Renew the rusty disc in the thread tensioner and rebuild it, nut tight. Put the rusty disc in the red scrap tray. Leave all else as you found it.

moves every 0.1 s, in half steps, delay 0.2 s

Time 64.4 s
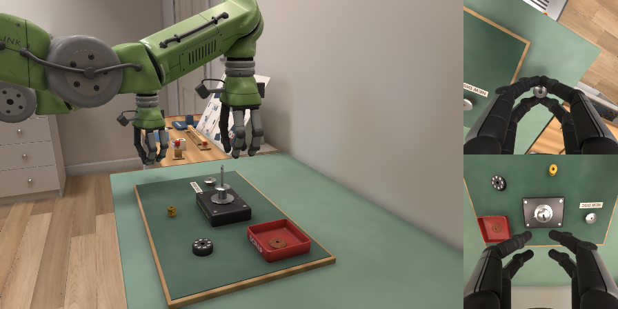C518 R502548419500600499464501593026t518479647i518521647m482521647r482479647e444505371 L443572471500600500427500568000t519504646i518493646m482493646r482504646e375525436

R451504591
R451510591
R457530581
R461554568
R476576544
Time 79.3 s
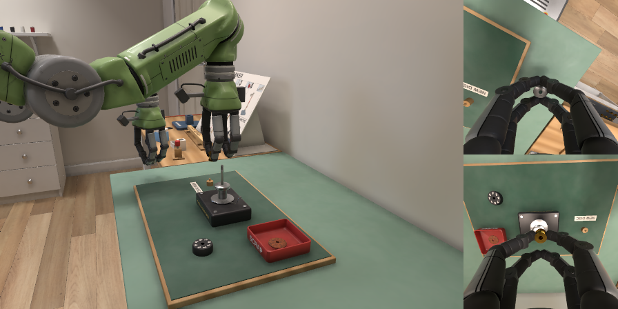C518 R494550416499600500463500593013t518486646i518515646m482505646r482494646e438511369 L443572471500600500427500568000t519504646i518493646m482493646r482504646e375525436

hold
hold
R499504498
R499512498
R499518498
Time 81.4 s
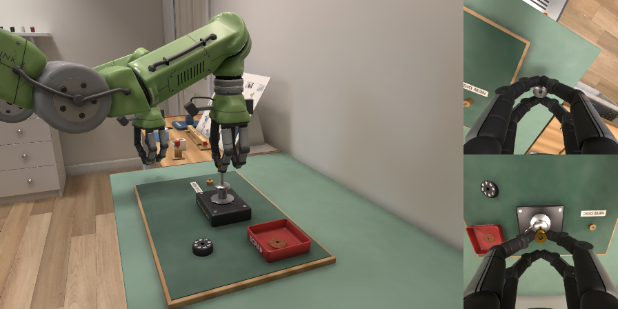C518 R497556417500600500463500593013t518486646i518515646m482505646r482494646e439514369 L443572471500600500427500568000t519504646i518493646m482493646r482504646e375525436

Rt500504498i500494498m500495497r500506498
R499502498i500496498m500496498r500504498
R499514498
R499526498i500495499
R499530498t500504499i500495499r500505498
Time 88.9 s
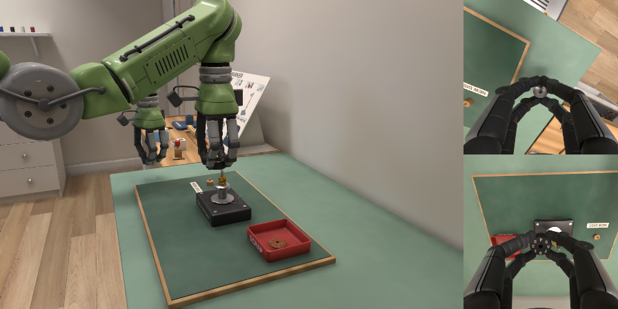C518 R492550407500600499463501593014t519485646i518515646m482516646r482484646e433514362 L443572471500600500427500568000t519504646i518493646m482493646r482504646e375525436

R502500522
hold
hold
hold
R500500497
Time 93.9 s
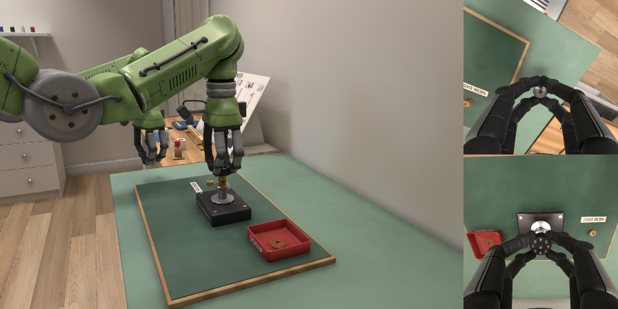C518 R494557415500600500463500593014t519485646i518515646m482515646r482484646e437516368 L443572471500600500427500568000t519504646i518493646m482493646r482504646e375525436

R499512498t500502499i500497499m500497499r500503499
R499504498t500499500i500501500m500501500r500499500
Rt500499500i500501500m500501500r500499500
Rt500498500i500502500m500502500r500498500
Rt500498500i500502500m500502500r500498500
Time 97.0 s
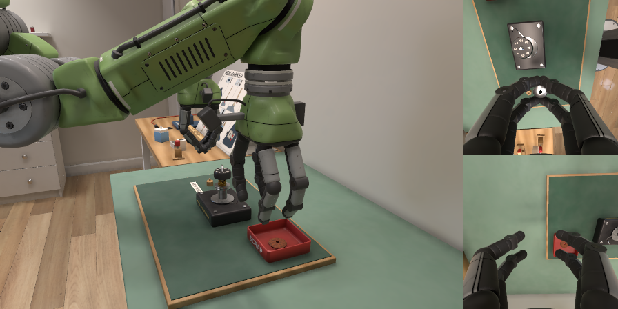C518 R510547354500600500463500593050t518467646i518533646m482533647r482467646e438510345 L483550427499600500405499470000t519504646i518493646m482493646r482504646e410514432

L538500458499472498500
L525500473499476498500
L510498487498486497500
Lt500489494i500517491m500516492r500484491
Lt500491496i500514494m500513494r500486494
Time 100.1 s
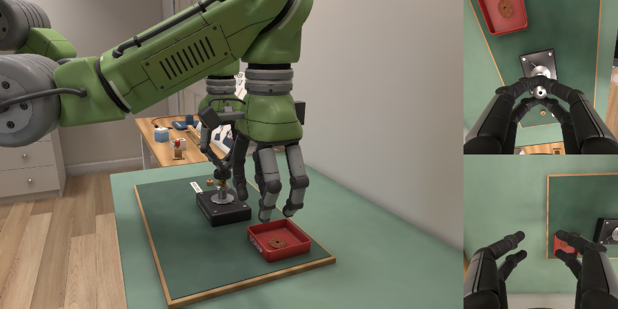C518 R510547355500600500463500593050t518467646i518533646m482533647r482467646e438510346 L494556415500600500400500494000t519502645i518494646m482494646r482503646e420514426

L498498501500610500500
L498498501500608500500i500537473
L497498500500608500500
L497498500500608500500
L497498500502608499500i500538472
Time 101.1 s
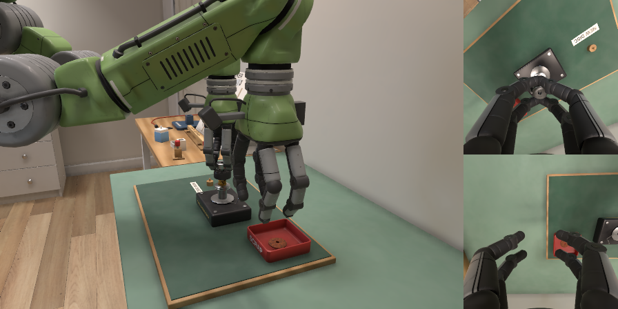C518 R510547355500600500463500593050t518467646i518533646m482533647r482467646e438510346 L494556415500600500533500594000t520500644i518493647m482494646r482503646e419511426

L496498501500608500500
L496498501500610500500
L497498502500610500500
L497498502500608500500
L497496502500608500500
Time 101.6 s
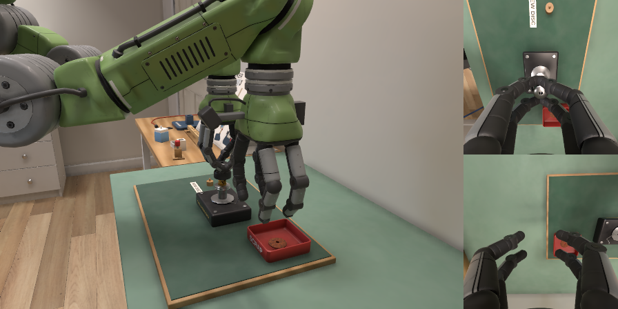C518 R510547355500600500463500593050t518467646i518533646m482533647r482467646e438510346 L494556415500600500597500524000t520500644i518492647m482494646r482503646e419508426

L497496502499608498500
L497498502499608498500
L497498502500608500500
L497498502500608500500
L497498502500608500500
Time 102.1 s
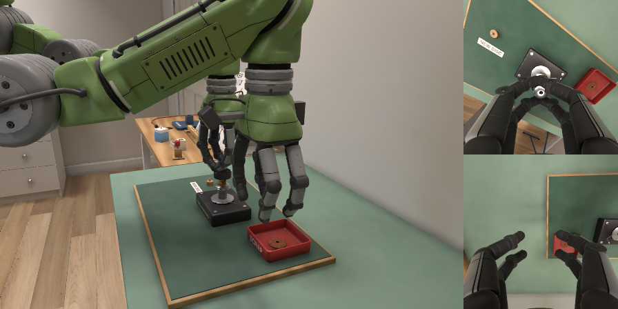C518 R510547355500600500463500593050t518467646i518533646m482533647r482467646e438510346 L494556415500600500574500433000t520500644i518492647m482494646r482503646e418505426

L497498502500610500500
L498498501499610498500
L497498500499596498500t499480486i500536474m500533477r500467475
L496498501500576500500t499493494i500521487m500518489r500483488
L497498500500550500500t499509501i500501498m500499499r500504499
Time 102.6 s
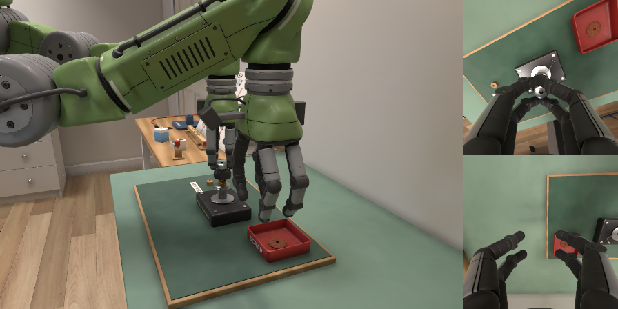C518 R510547355500600500463500593050t518467646i518533646m482533647r482467646e438510346 L494556415500600500485500401000t520500644i518492647m482494646r482503646e418502426

Lt499514502i500493500m500491501r500511501
hold
L497498502500500500500
hold
hold
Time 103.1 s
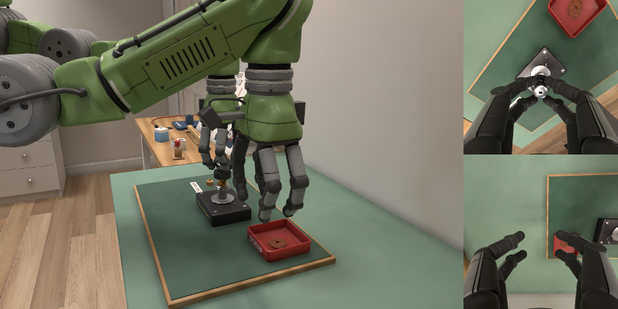C518 R510547355500600500463500593050t518467646i518533646m482533647r482467646e438510346 L494556415500600500457500410012t519514646i518487647m482487646r482513646e418500426

L498498501500456500500
L498498501500412500500
L497498500500394500500
L497498500500392500500
L497498502502392499500
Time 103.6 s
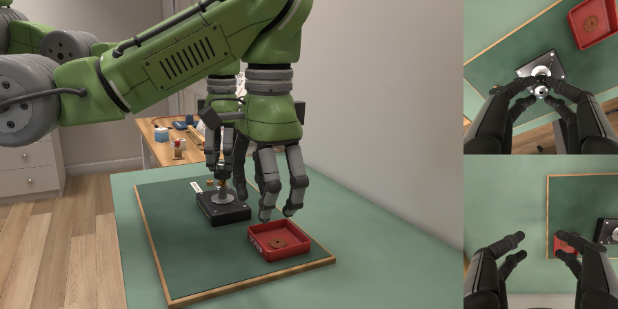C518 R510547355500600500463500593050t518467646i518533646m482533647r482467646e438510346 L494556415500600500496500400014t519515646i518485647m482485646r482514647e418501426

L497498502502392499500
L497498500499392498500
L497498500499392498500
L497500502500392500500
L497500500500390500500
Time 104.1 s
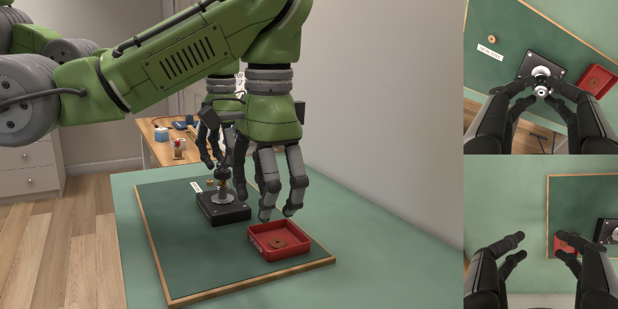C518 R510547355500600500463500593050t518467646i518533646m482533647r482467646e438510346 L494555415500600500581500441014t519515646i518485647m482485646r482515647e418505426

L498498501500390500500
L498498501500392500500
L497498502500392500500
L497498500500392500500
L497498500500392500500
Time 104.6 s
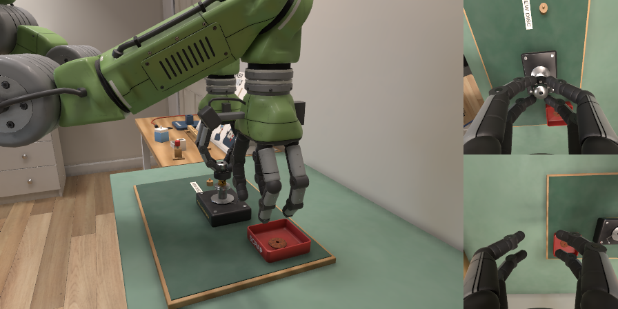C518 R510547355500600500463500593050t518467646i518533646m482533647r482467646e438510346 L494556415500600500594500535014t519515646i518485647m482485646r482515647e419508426

L497500500500392500500
L498498501499392498500
L497498502499392498500
L497498502500392500500
L498498501500392500500
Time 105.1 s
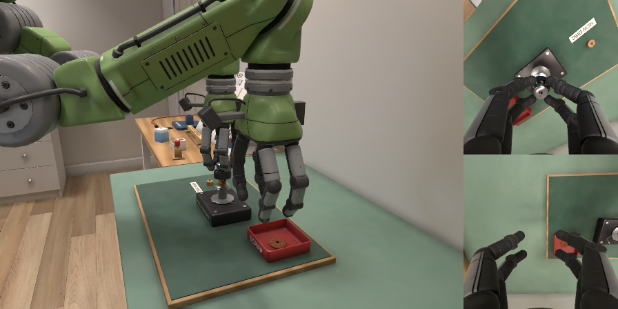C518 R510547355500600500463500593050t518467646i518533646m482533647r482467646e438510346 L494556415500600500522500597014t519515646i518485647m482485646r482515647e419511426

L497500500500392500500
L498498501500392500500
L497500502500392500500
L497498502499392498500
L496498501499392498500
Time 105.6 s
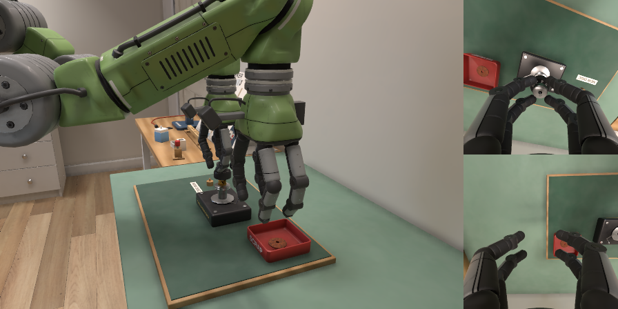C518 R510547355500600500463500593050t518467646i518533646m482533647r482467646e438510346 L494556415500600501431499573014t519515646i518485647m482485646r482515647e420513426

L497498500500392500500
L498498501500392500500
L498498501499396498500t500498500i500503500m500502500r500497500
L498498501499412498500t500496500i500506500m500505500r500495500
L496498501500436500500r500495500
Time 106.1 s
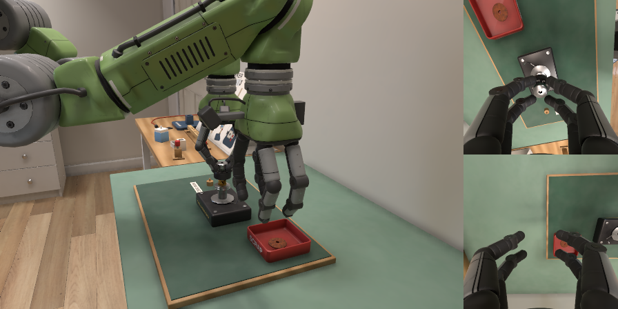C518 R510547355500600500463500593050t518467646i518533646m482533647r482467646e438510346 L494556415500600500401500483014t519515646i518485647m482485646r482514647e420514426

L496498501500466500500t500496501i500506500m500505500r500495500
Lt500496501i500506500m500505500r500495500
Lt500495500m500505500r500495500
L498500501500500500500t500494500i500504499m500505500
Lt500492496i500513494m500511495r500488495
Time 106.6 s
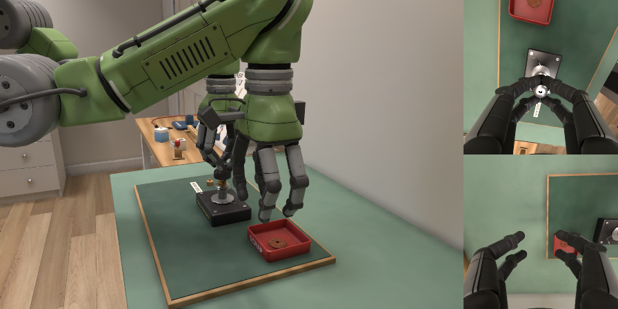C518 R510547355500600500463500593050t518467646i518533646m482533647r482467646e438510346 L494555415500600500415500447000t519509647i518492648m482492647r482507647e420515426

Lt500485492i500523487m500522488r500478488
L497498502500508500500i500522488m500521489
L496496501500544500500t499485492i500523487m500522488r500477487
L496496501500584500500t499483491i500527485m500525486r500474485
L496498501500604500500t499480489i500530481m500529482r500470481
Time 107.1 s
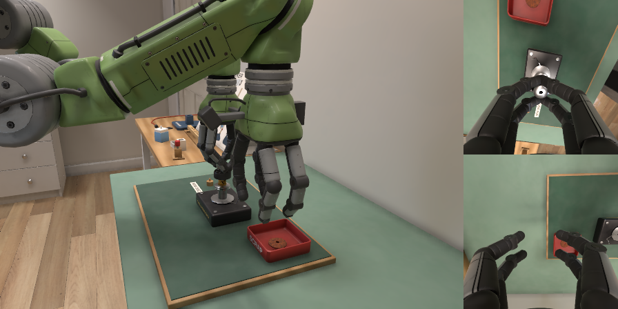C518 R510547355500600500463500593050t518467646i518533646m482533647r482467646e438510346 L494556415500600500413500451000t519505646i518495647m482495646r482505647e420514426

L497498502500608500500t500478487i500533478m500532479r500467478
L497498502500608500500t500475484i500537474m500535475r500464474
L497498502500608500500t500473483i500539471m500538472r500461471
L497498502500608500500
L497498502500610500500r500462471
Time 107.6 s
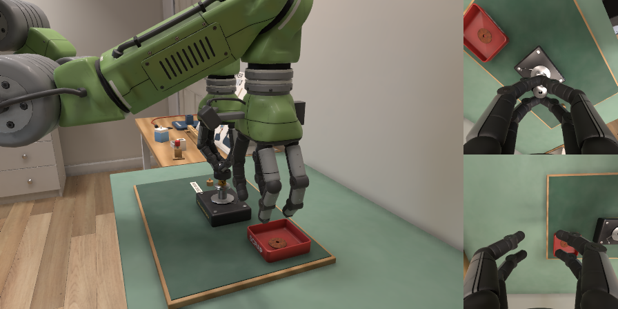C518 R510547355500600500463500593050t518467646i518533646m482533647r482467646e438510346 L494556415500600500409500542000t519504646i518495647m482495646r482504646e420514426

L497498502500608500500
L497498500500608500500
L496498501500608500500
L496498501500610500500
L496498501500608500500
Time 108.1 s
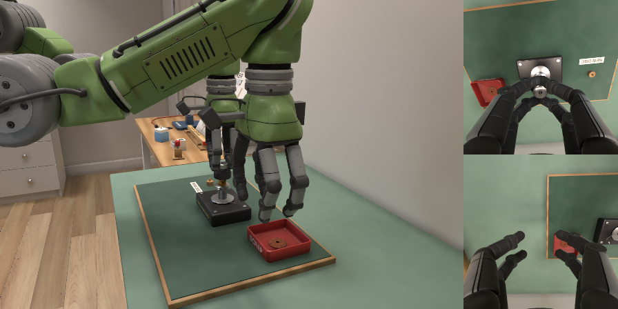C518 R510547355500600500463500593050t518467646i518533646m482533647r482467646e438510346 L494556415500600500485500599000t519504646i518495647m482495646r482504646e420512426

L496498501500608500500
L496498501500608500500
L496498501500608500500
L497498502500608500500
L497498502500608500500
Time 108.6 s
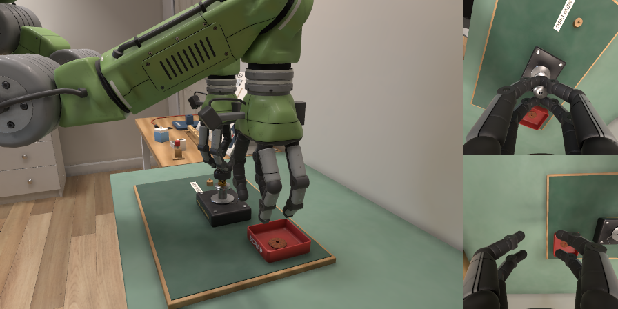C518 R510547355500600500463500593050t518467646i518533646m482533647r482467646e438510346 L494556415500600500574500568000t519504646i518495647m482495646r482504646e419510426

L497498502500608500500
L497498502500610500500
L497498502500608500500
L497498502499608498500
L497498502499608498500
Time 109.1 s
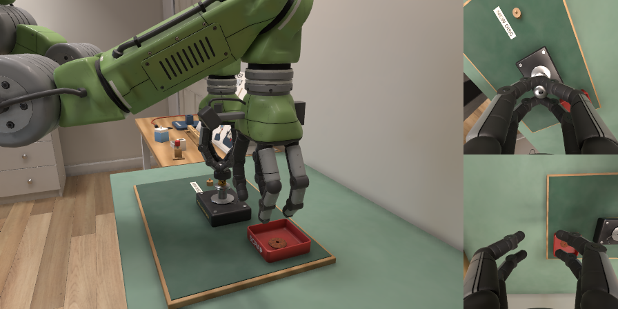C518 R510547355500600500463500593050t518467646i518533646m482533647r482467646e438510346 L494556415500600500597500475000t519504646i518495647m482495646r482504646e419507426

L497496502500608500500
L496498501502608499500
L497498502500608500500
L497498502500608500500
L497498502500606500500t499476484r500462472
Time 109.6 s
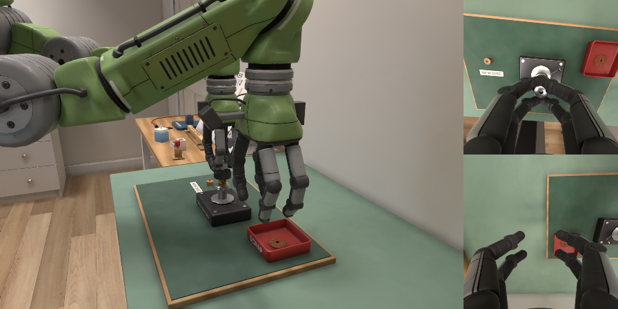C518 R510547355500600500463500593050t518467646i518533646m482533647r482467646e438510346 L494556415500600500533500406000t519502645i518496647m482495646r482504646e418504426

L496498501500588500500t499484489i500529480m500528481r500472481
L497498500500564500500t499500498i500508494m500508495r500493495
L496498501499534498500t499512502i500492499m500492500r500509500
L496498501499512498500t500512502i500490500m500490500r500510500
Lt500512503i500487502m500492501
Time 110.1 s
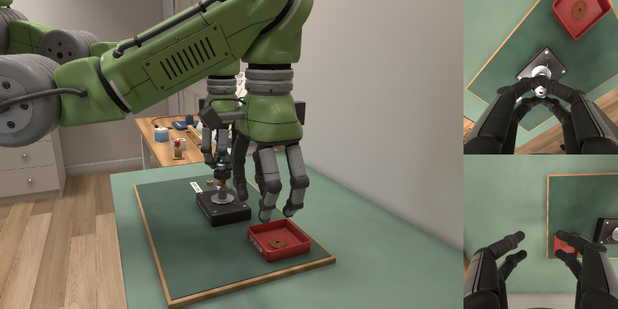C518 R510547355500600500463500593050t518467646i518533646m482533647r482467646e438510346 L494556415500600501459501409000t519503644i518496645m482494646r482506646e418501426

Lt500506501
L498498501500492500500t500501501i500498501
L498498501500456500500t500499500
L498498501500416500500i500501500
L497498500500396500500
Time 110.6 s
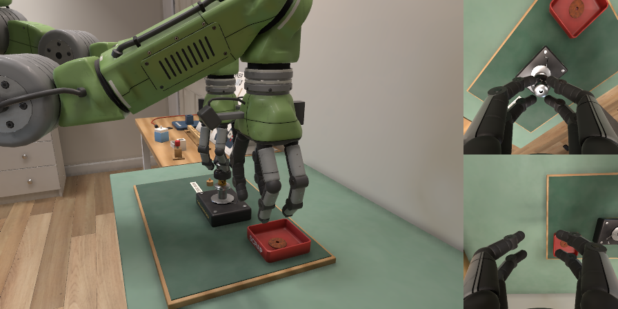C518 R510547355500600500463500593050t518467646i518533646m482533647r482467646e438510346 L494556415500600500462500408016t518516647i518484647m482486646r482515646e417501426

L497498500500392500500
L497498500500392500500
L498498501499392498500
L498498501499392498500
L497498502500392500500
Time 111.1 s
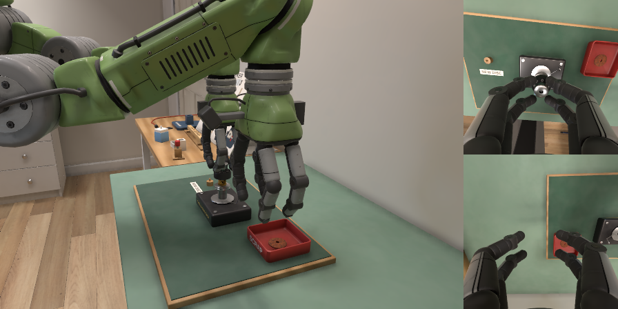C518 R510547355500600500463500593050t518467646i518533646m482533647r482467646e438510346 L494555415500600500552500415014t518515647i518485647m482486646r482515646e418504426

L497498502500392500500
L498500501500392500500
L497500500500392500500
L497498500500390500500
L498498501500390500500
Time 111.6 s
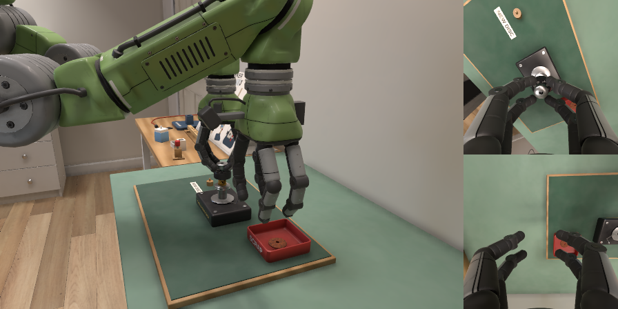C518 R510547355500600500463500593050t518467646i518533646m482533647r482467646e438510346 L494556415500600500600500496014t518515647i518485647m482486646r482515646e418507426

L498498501500392500500
L496500501500392500500
L496498501500392500500
L498498501500392500500
L498498501500392500500
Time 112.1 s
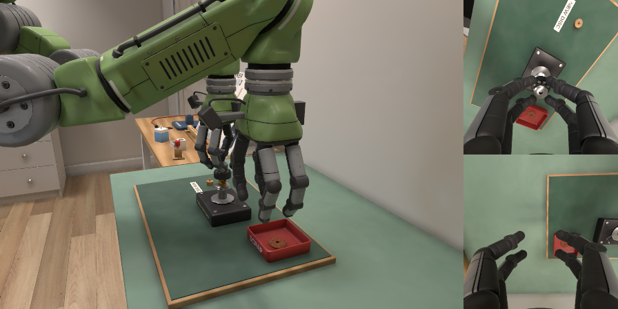C518 R510547355500600500463500593050t518467646i518533646m482533647r482467646e438510346 L494556415500600500558500581014t518515647i518485647m482486646r482515646e419510426

L498498501499392498500
L496500501499392498500
L497498502500392500500
L498498501500392500500
L498498501500392500500
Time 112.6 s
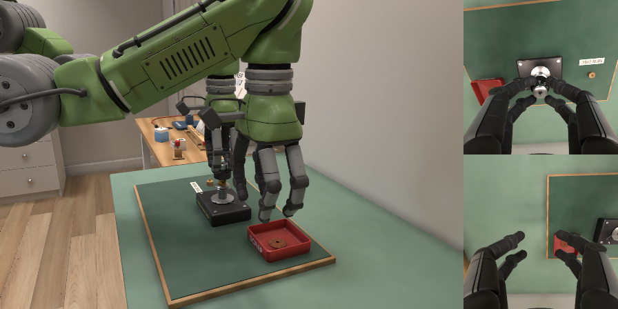C518 R510547355500600500463500593050t518467646i518533646m482533647r482467646e438510346 L494556415500600500464500593014t518515647i518485647m482486646r482515646e419512426

L497498500500392500500
L496498501500392500500
L497498502499392498500
L497498502499392498500
L498498501500394500500t500497500i500503500m500502500r500498500
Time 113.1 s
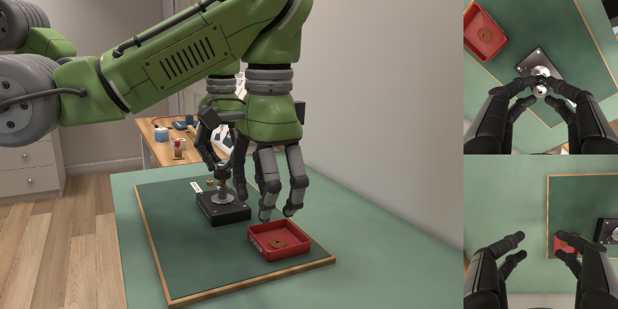C518 R510547355500600500463500593050t518467646i518533646m482533647r482467646e438510346 L494555415500600500402500522014t518515647i518485647m482486646r482515646e420514426

L498498501500414500500t500494500i500505500m500504500r500496500
L497498500500436500500i500505500m500504500r500496500
L496500501500466500500t500494500i500505500m500505500r500496500
Lt500494500i500505500m500505500r500496500
Lt500497500i500506500m500505500r500496500
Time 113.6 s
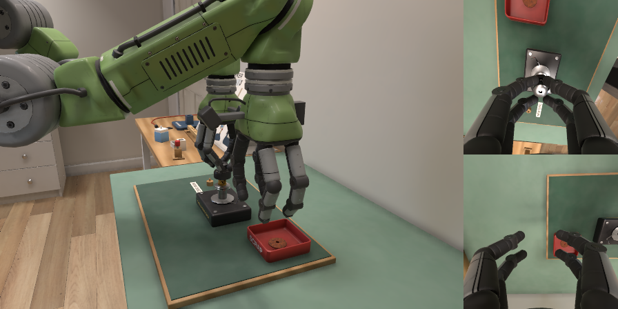C518 R510547355500600500463500593050t518467646i518533646m482533647r482467646e438510346 L494556415500600500414500448004t518510647i518489647m482489646r482511646e420514426

Lt500500499m500505500r500495500
L498498501500506500500t500501499r500495500
L498498501500542500500t500487494i500517491m500514492r500486493
L497498502500584500500t500476488i500530481m500528482r500472482
L496498501500604500500t500472483i500535474m500534475r500466475
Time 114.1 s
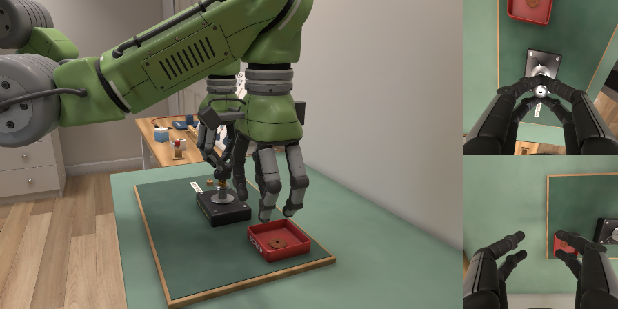C518 R510547355500600500463500593050t518467646i518533646m482533647r482467646e438510346 L494556415500600500413500451000t519508647i518494647m482494647r482507647e421514426

L496498501500608500500t500472482i500538471m500536473r500465474
L497498502500608500500
L497498502500608500500
L497498502500610500500
L497498502500610500500
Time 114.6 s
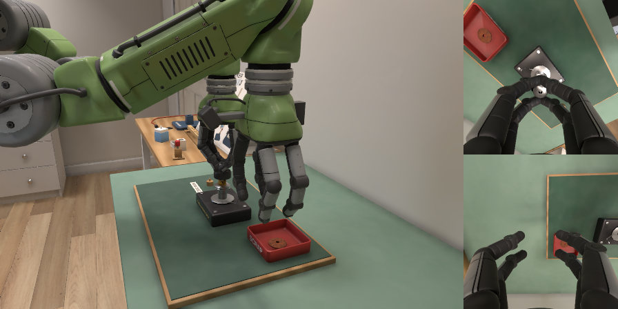C518 R510547355500600500463500593050t518467646i518533646m482533647r482467646e438510346 L494556415500600500409500541000t519504646i518495647m482496645r482505645e420514426

L497498502500608500500
L496498501500608500500
L496498501500608500500
L497498500500608500500m500534475
L496498501500608500500
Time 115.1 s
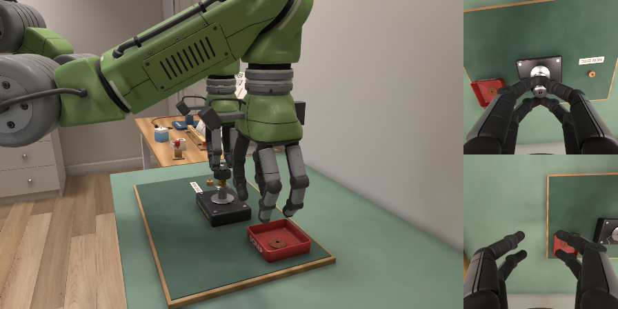C518 R510547355500600500463500593050t518467646i518533646m482533647r482467646e438510346 L494556415500600500485500599000t519504646i518495647m482497645r482504644e420512426

L496498501500608500500
L496498501500608500500
L496496501500608500500
L497498502500610500500
L497498502500610500500
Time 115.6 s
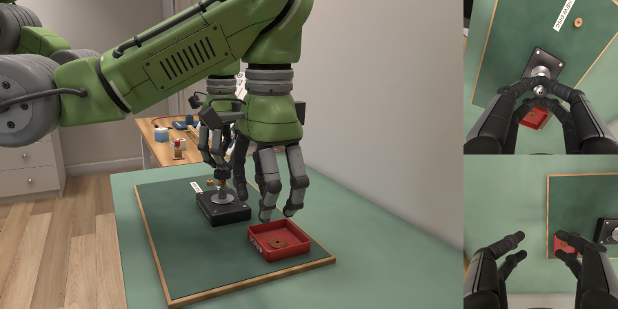C518 R510547355500600500463500593050t518467646i518533646m482533647r482467646e438510346 L494556415500600500574500568000t519504646i518495647m482497645r482504645e419510426

L497498502500608500500
L497498502500608500500
L497498502500608500500
L497498502500608500500
L497498502499608498500m500535474
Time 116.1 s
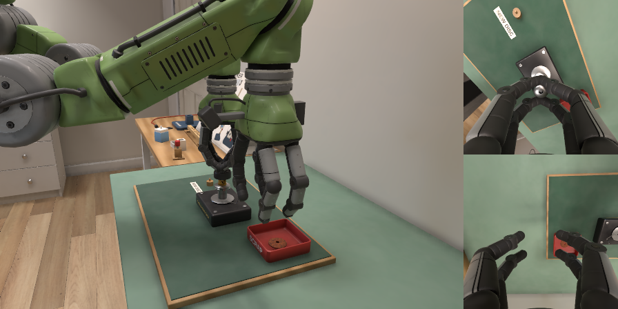C518 R510547355500600500463500593050t518467646i518533646m482533647r482467646e438510346 L494556415500600500597500475000t519502645i518496646m482496645r482504645e419507426

L497498502499608498500
L497498502500608500500
L498498501500608500500
L498498501500608500500
L496498501500606500500t499476484i500537472m500535474r500466476
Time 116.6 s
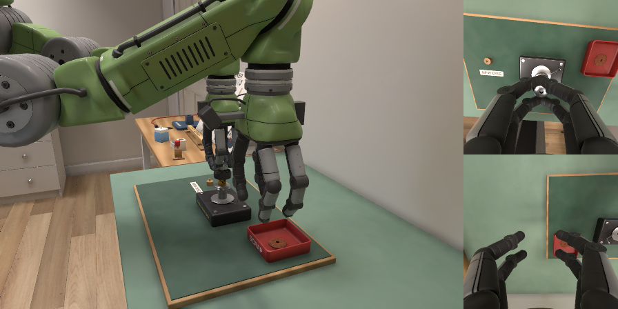C518 R510547355500600500463500593050t518467646i518533646m482533647r482467646e438510346 L494556415500600500533500406000t520502645i518495646m482496646r482505645e418504426

L496498501500588500500t499484490i500528481m500526483r500474484
L497498500499564498500t499501498i500508494m500506495r500493496
L496498501499534498500t499512502i500493500m500491501r500508502
L496498501500512500500t499513503i500491501m500490501r500510502
Lt499512503i500488502
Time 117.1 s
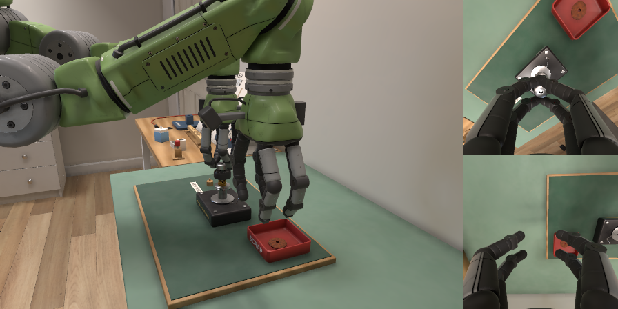C518 R510547355500600500463500593050t518467646i518533646m482533647r482467646e438510346 L494556415500600500458500409000t519505644i518495645m482493645r482506645e417501426

L498498501i500492501
Lt500501500i500497500
L498498501500492500500i500501500
L498498501500456500500i500501500
L497498500499416498500i500501500
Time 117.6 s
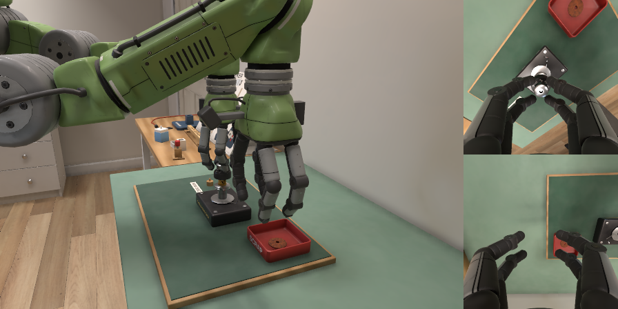C518 R510547355500600500463500593050t518467646i518533646m482533647r482467646e438510346 L494556415500600500457500410016t518516647i518484647m482485647r482515647e418501426

L497498500499396498500
L497498502500392500500
L497498502500392500500
L498500501500392500500
L498500501500392500500
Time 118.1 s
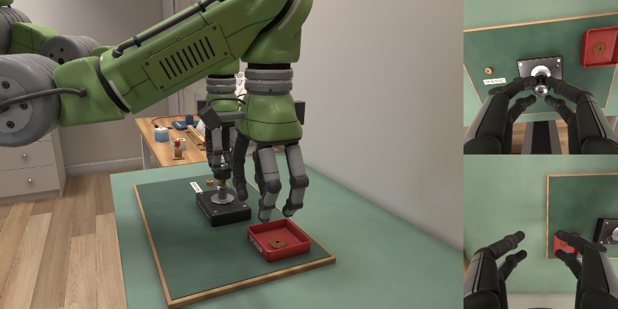C518 R510547355500600500463500593050t518467646i518533646m482533647r482467646e438510346 L494555415500600500535500406014t518515647i518485647m482485647r482515647e418503426

L498498501500392500500
L496498501500392500500
L498498501500392500500
L497498500500392500500
L498498501500392500500
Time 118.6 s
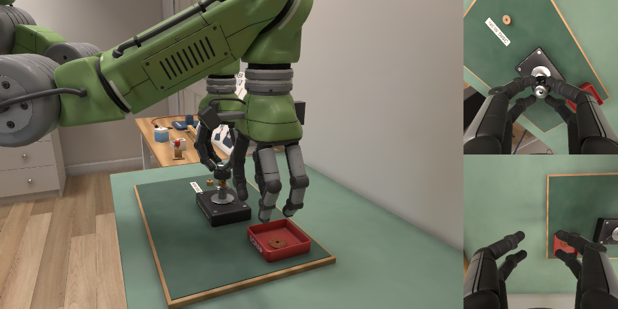C518 R510547355500600500463500593050t518467646i518533646m482533647r482467646e438510346 L494555415500600500597500477014t518515647i518485647m482485647r482515647e418507426

L498498501500392500500
L498500501500392500500
L497498500500392500500
L497498500500392500500
L497498502500392500500
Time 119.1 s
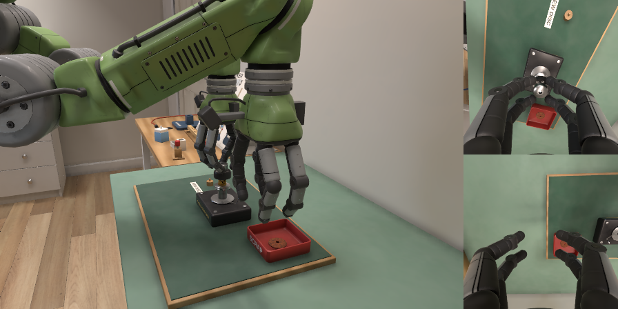C518 R510547355500600500463500593050t518467646i518533646m482533647r482467646e438510346 L494556415500600500573500568014t518515647i518485647m482485647r482515647e419509426

L498498501500392500500
L498498501500392500500
L497500500500392500500
L496500501500392500500
L497500502500392500500
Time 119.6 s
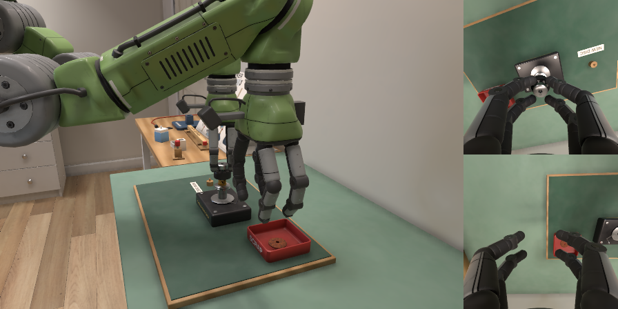C518 R510547355500600500463500593050t518467646i518533646m482533647r482467646e438510346 L494555415500600500484500599014t518515647i518485647m482485647r482515647e420512426

L498496501499392498500
L498498501499392498500
L498498501500392500500
L498498501500392500500
L496498501500392500500
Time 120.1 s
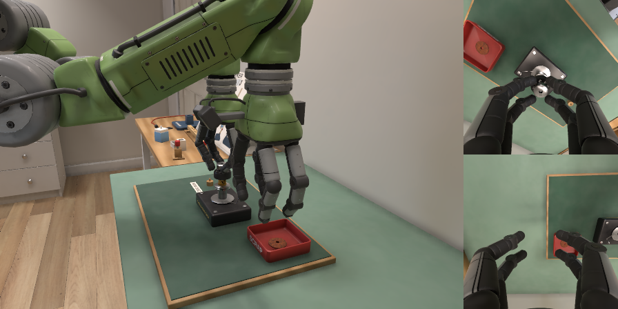C518 R510547355500600500463500593050t518467646i518533646m482533647r482467646e438510346 L494556415500600500409500541014t518515647i518485647m482485647r482515647e420513426

L496498501500394500500t500497500i500503500m500503500r500497500
L498498501500412500500t500495500i500505500m500505500r500494500
L498498501500436500500t500495500i500505500m500505500
L497498500500466500500t500495500i500505500m500505500r500494500
Lt500495500i500505500m500505500r500494500
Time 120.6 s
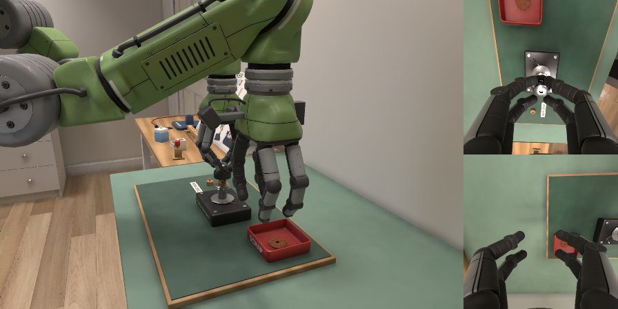C518 R510547355500600500463500593050t518467646i518533646m482533647r482467646e438510346 L494556415500600500411500455007t518511647i518488647m482488647r482511647e421514426

Lt500495500i500505500m500506500r500495500
L497500502t500495498i500507497m500507497r500492497
L497500502499508498500t500488494i500517491m500518491r500482491
L497498502499544498500t500484492i500523488m500523488r500476487
L498498501500582500500t500482490i500526485m500526485r500473484
